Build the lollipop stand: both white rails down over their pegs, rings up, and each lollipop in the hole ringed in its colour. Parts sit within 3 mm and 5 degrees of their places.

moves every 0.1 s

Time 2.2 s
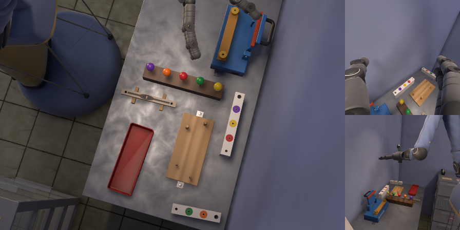C580 R532747348553530421417502445152t500408677i515590678m485590678e446630375

R499499501
B499499496
B498497487
B497495474
R498498500 B495493461
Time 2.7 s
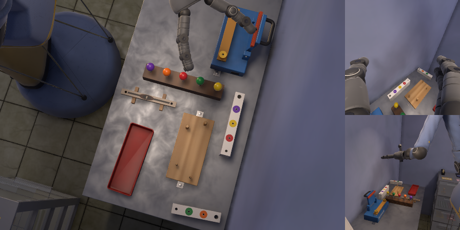C580 R527748337549530418414502450152t500408677i515590678m485590678e443630370

B493491450
B491490441
B490488434
B490487429
B489487426
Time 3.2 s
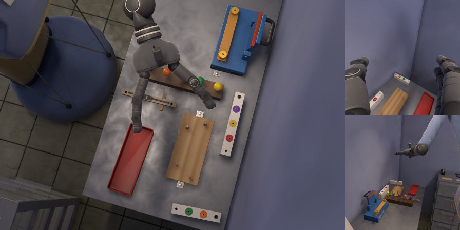C580 R497747292527530409404502472152t500408677i515590678m485590678e425630347

B489487427
B489487430
B490488434
B492489441
B493491451
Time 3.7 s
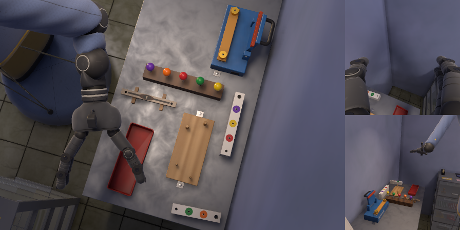C580 R456747256504530405400502497152t500408677i515590678m485590678e400630326

B494493462
B496495474
B498497487
hold
hold
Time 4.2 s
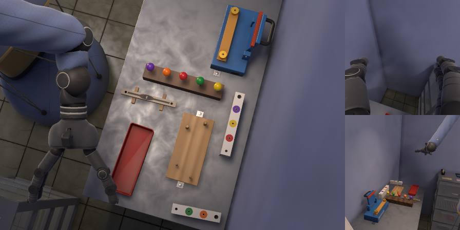C580 R444748249497530405400502503152t500408677i515590678m485590678e390630321

hold
hold
R503504501t500501500i500499500m500499500e509504504
R509511500500500499500t500510500i500490500m500490500e516509503
R514515500501499496500t500512500i500488500m500488500
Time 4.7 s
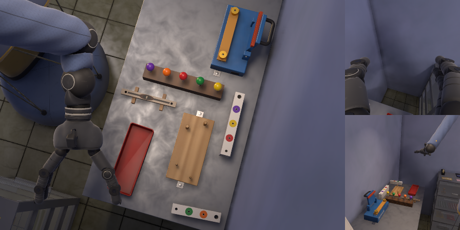C580 R447751248498530405400503503148t500414677i515584679m485584679e394632322

R516518499502498491500t500511499i500489499m500489499
R515518498503498486500t500508499i500490499m500490499
R514517499505498484500t500507500i500489500m500489500
R513515500506498483500t500506500i500488500m500488500
R513514500506497483500t500506500i500488500m500488500
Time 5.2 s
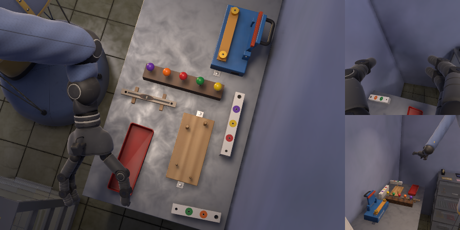C580 R456761247510536407405531502117t500427677i515566678m485566678e396636313

R513514499506497483500t500507500i500488500m500488500
R513514499507498483500t500508500i500488500m500488500
R513513499508499483500t500508500i500488500m500488500e494504475
R512513499509499483500t500509500i500488500m500488500e492504474
R511513500509499484500t500509500i500488500m500488500
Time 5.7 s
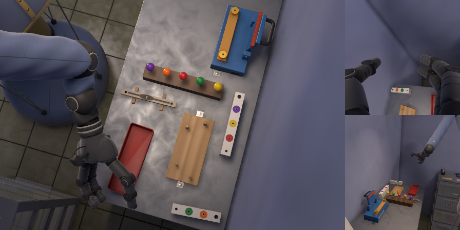C580 R464770246525544414420559507088t500439677i515549678m485549678e393638301

R511513499509499484500t500510500i500488500m500488500
R512513499510499484500t500510500i500488500m500488500
R512513499511500485500t500510500i500495500m500495500e483513455
R512513499512500486500t500511500i500495500m500495500e480520445
R512512499512500486500t500512500i500498500m500498500e478527437
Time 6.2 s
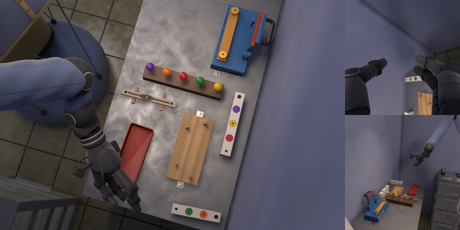C580 R471778245538552423440577522060t500454677i515537678m485537678e386644280

R512513499512501486500t500501500i500499500m500499500e479527443
R513513499513501486500t500505499i500494499m500494499e478532445
R513513500513501487500t500504500i500499500m500499500e475537442
R512513499513502488500t500506499i500497499m500497499e474543440
R513514498514502488500t500513498i500493499m500493499e473546443
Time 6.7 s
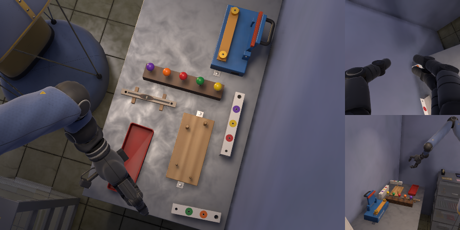C580 R478786244548559435461581544049t500462676i515533677m485533677e375662251

R513514498515502489500t500501500i500501500m500501500e472549446
R513514498515503489500t500499501i500503501m500503501e473551450
R513515498515503490500e475544460
R514515499515503491500e477535470
R514514500516503491500e479532475
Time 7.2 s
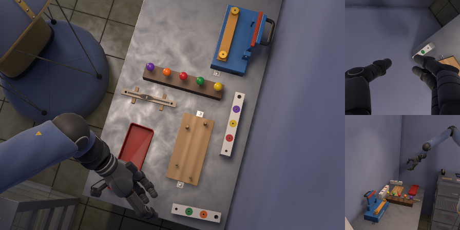C580 R486796242555566450479570569049t500463677i515535678m485535678e364683229

R514515499516504492500
R514516498517505493500
R515516498517505494500
R515517498517505495500
R516518499517505495500e492526487
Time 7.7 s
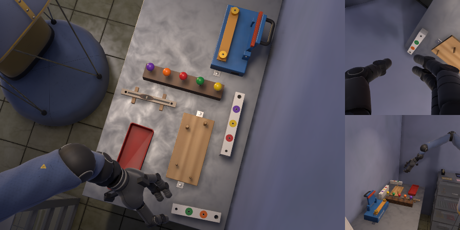C580 R495805240558573465495546589050t500463677i515535678m485535678e358698220

R516518499517506496500e495525489
R516519499517506497500e499527490
R517521499517507498500
R518523498517508499500
R519526498516508500500
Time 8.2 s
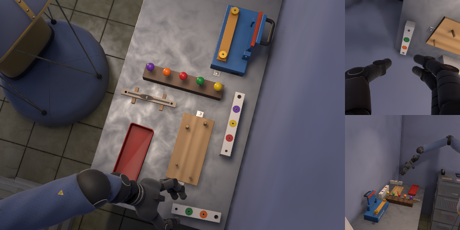C580 R504818239557580481511515598050t500463677i515535678m485535678e360710216

R520530497515508500500e515527496
R521534497513507501500e518526498
R518533498507504501500e518526499
R514530499502501500500e516522500
R509521500
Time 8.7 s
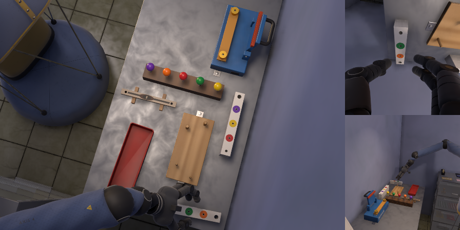C580 R514836237554583489519500598050t500463677i515535678m485535678e370722216

R505513501
R502506501
hold
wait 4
R499497501
hold
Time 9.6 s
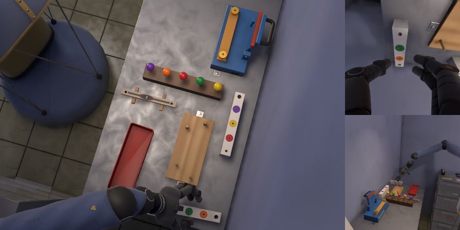C580 R515839237555583489519500598050t500463677i515535678m485535678e371725216

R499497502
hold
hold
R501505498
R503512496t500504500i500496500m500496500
